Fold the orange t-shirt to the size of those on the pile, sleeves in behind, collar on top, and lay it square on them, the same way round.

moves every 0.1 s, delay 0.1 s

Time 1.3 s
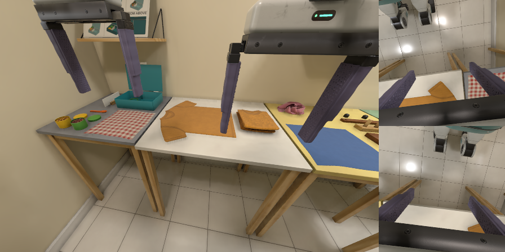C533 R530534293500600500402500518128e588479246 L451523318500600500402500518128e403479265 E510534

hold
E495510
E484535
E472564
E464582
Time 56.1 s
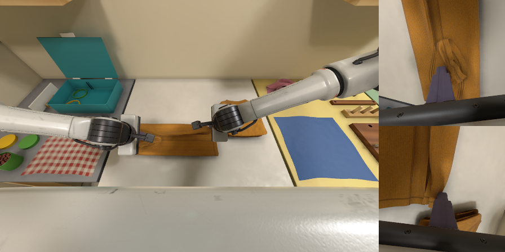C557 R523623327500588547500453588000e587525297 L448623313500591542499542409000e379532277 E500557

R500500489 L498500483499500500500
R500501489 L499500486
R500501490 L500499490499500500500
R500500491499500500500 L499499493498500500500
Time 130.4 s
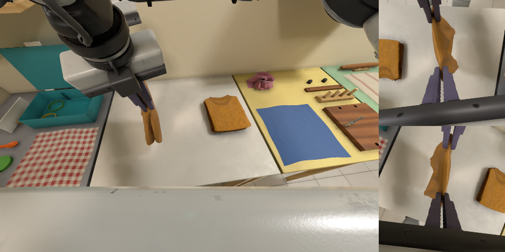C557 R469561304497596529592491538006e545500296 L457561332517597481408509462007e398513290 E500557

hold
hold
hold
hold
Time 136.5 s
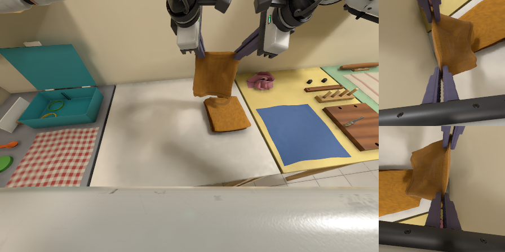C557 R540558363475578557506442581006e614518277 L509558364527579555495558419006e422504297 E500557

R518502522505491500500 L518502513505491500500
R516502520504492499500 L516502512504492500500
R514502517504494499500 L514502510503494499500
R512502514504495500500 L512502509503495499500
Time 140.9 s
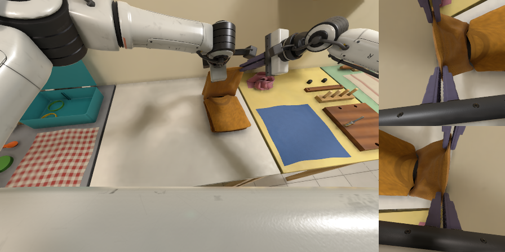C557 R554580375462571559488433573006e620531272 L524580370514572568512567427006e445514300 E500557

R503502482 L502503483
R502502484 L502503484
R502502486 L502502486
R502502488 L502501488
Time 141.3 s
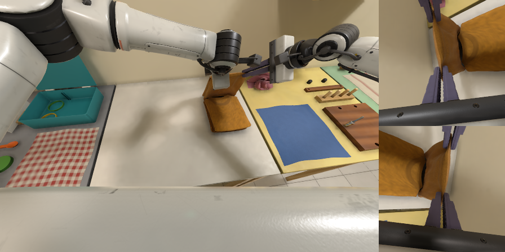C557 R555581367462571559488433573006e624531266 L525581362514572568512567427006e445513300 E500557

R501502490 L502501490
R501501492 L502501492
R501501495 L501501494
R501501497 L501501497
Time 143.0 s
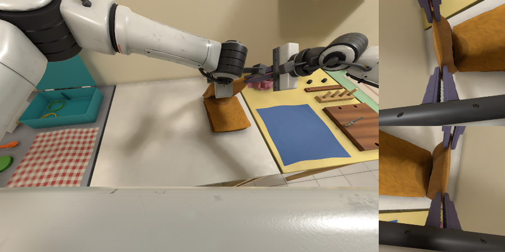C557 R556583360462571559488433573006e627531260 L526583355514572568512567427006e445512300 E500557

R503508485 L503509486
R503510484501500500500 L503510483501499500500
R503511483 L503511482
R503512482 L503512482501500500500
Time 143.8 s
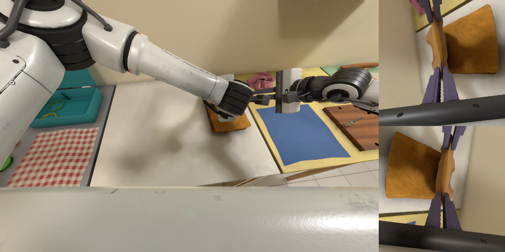C557 R559592346462569561488431571006e631533248 L529592341513570570512569429006e450516300 E500557

R502517484 L503516484e513506498
R502517484501500500500 L503517484501500500500
R503518484 L503517484501500500500
R503517485501500500500 L502518485501500500500
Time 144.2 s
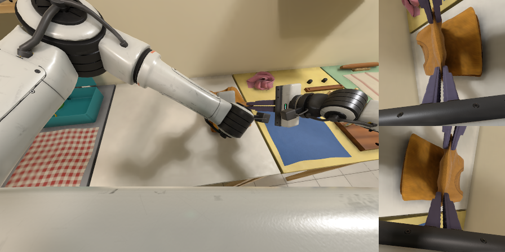C557 R560600338462569562488430570006e633534242 L530600333513569571511570430006e454518300 E500557

R502517486501499500500 L502518486501500500500
R502517488 L502517488
R502515489501500501500 L502515489501499500500
R501512491 L501512491
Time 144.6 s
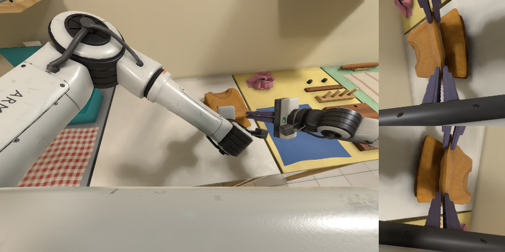C557 R561607333461568563488429569006e634535238 L531607327513568572511571430006e459524299 E500557

R501510493 L501509493501500500500
R500506496 L500506496
R500504498 L500504498
R500502499501500499500
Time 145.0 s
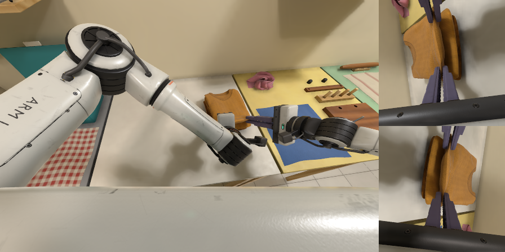C557 R561611330461567563489428569006e634535236 L531611325513567573512572431006e462527298 E500557

L500500499
R500499500500500500500
hold
hold
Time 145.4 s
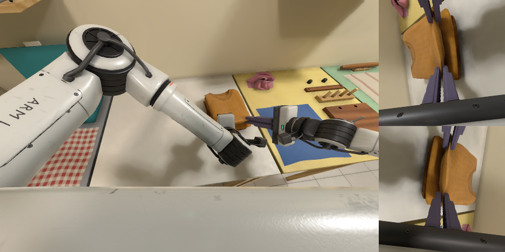C557 R561611330461567564489428569006e634535236 L531611325513567573512572431006e462527298 E500557

R501501499 L500500499
R501501498 L501501498
R500502496 L501502497
R500502495 L501502496
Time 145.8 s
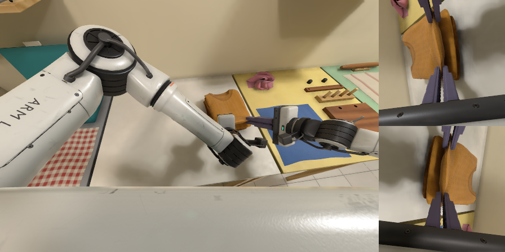C557 R562611329461567564489428569006e634535236 L531611324513568573512572431006e462527298 E500557

R501503495 L501503495
R501504496 L500503495
R501504496 L500504496
R501505496 L501505496e499510500
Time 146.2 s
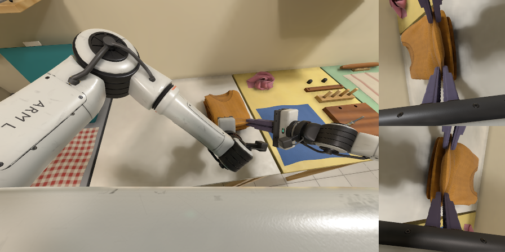C557 R562613327461567564489428569006e634535235 L532613322513567573512572431006e463528298 E500557

R500505497 L501504497e496513501
R500503498 L500503498e496511501
hold
R500502499 L500503499
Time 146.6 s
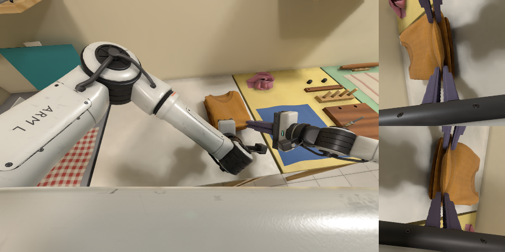C557 R562614326461566564489428568006e634535235 L532614321513567573512572432007e463533298 E500557

R500502499
hold
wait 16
R500502499499500500512 L500502498499500501512
R500501499
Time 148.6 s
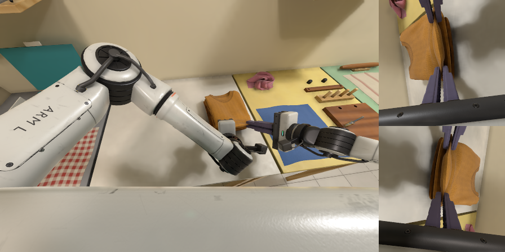C557 R562614326461566564489428568006e634535235 L532614321513567573512573432007e462533298 E500557

L500502499
hold
hold
hold
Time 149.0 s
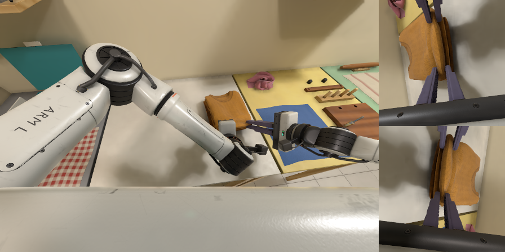C557 R562614326461567564489428569018e634535234 L532614321512567573511572432019e463533298 E500557

hold
hold
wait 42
R500500501500500500506 L500500500500500500506
R500499501 L500499500
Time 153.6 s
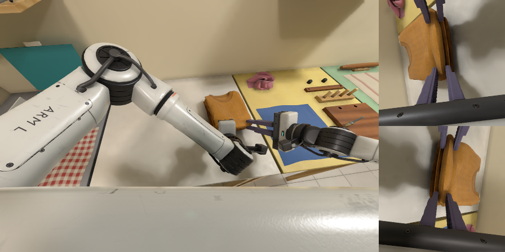C557 R562614326461567564489428569018e634535234 L532614321512567573511572432019e463533298 E500557

L500498501
R500498500
L500499500
R500499499 L500499499
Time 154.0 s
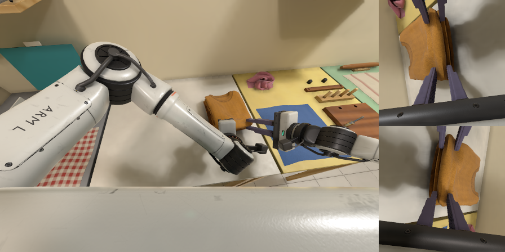C557 R562614326461567564489428569024e634535234 L532614321512567573511572432025e463533298 E500557

R500500497 L501499497499500499500
R501500495499500500500 L501499495498500499500
R501499493497500499500 L501499493498500500500
R501498491497500499500 L502498491497500500500
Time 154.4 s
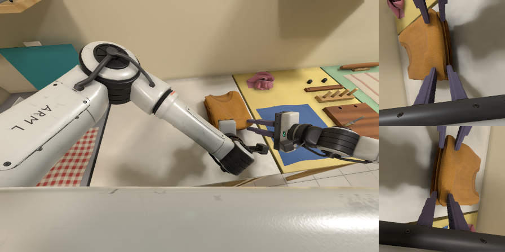C557 R562614324462568563489429570024e634534233 L532613320513569572512571430025e462533298 E500557

R502496490497500500503 L502497490497500500500
R502496490496500500500 L501496491497500499500
R501494492496500499507 L501494491495500499506
R502492494495500499500 L498492492494500499500
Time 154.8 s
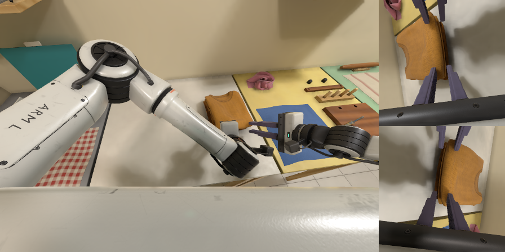C557 R563612320462571559488433573030e635532230 L533612315514572568512567427025e462532298 E500557

R502489494493500499507 L495489493493500499513
R503485494491500498500 L489485493492500499500
R504482495491500498506 L484482493492500499507
R504481497493500499500 L481481495493500499500
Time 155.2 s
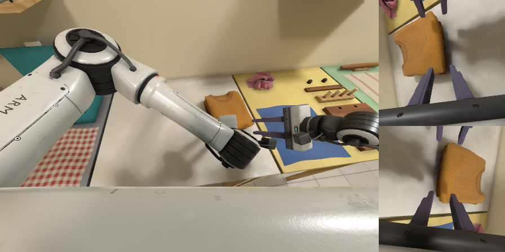C557 R564606318464579551487442581044e635531229 L529606312515579559513558420044e456529300 E500557

R505482500495500500506 L478481496495500499506
R506482503496500500500 L473482497496500499500
R506482505496500499506 L468482498496500500505
R506483507497500499500 L465483499497500500500
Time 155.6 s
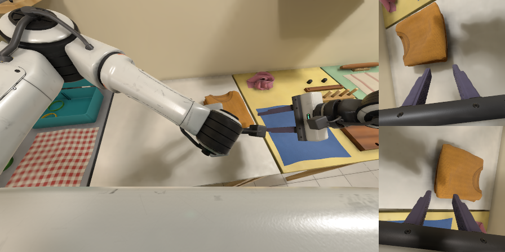C557 R567597318465583544486449585056e635530228 L518597310516583553514551415056e442523302 E500557

R507484509498500500503 L466485499497500500503
R507487508498500500500 L471488500
R505491506498500500500 L477490500498499500500
R503494504 L484494500
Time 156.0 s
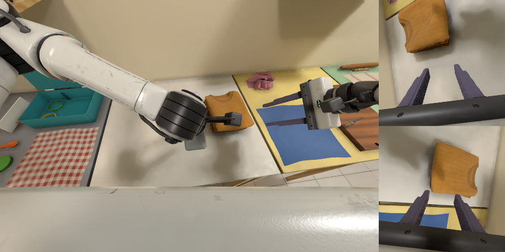C557 R570591321465584541486452587059e635530231 L504591310517585550514548413059e425518301 E500557

R502496503499500500500 L491497501
L496499501
hold
hold
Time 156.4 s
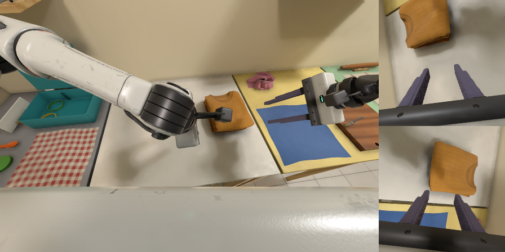C557 R570590322465585540486453587059e635530232 L501590310517586549515547413059e419517300 E500557

R499500502500500499500
R498501506499500499500
R496501512498500499500 L500500500
R495501517496500498500e496502528
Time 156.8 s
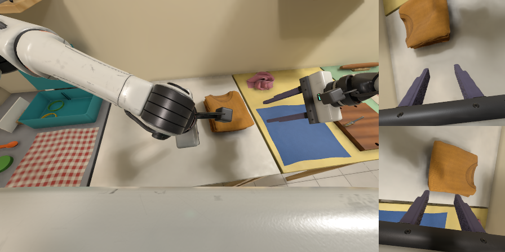C557 R570590324466586539485454588059e634530234 L501590310517586549515547413059e419517300 E500557

R493501522495501497500e493501537
R491502526494501496497e489501542
R490503530493501495500
R490504532492501495500
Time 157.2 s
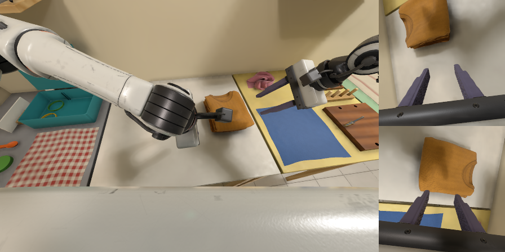C557 R566591335471590531484463592059e631531250 L501590310517586549515547413059e419517300 E500557

R489505531492501495500
R490506529492501495500
R492507527492501494500
R493507524492501494496
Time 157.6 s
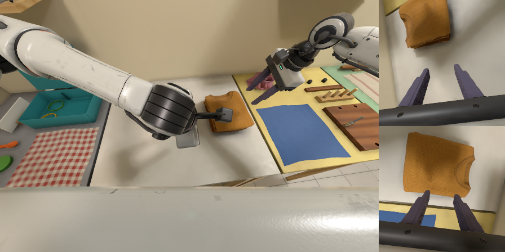C557 R562593348478596519483477596056e620532271 L501590310517586549515547413059e419517300 E500557

R493508520492501494500
R494509517492501495500
R495509514492501495500
R496509511493501495500
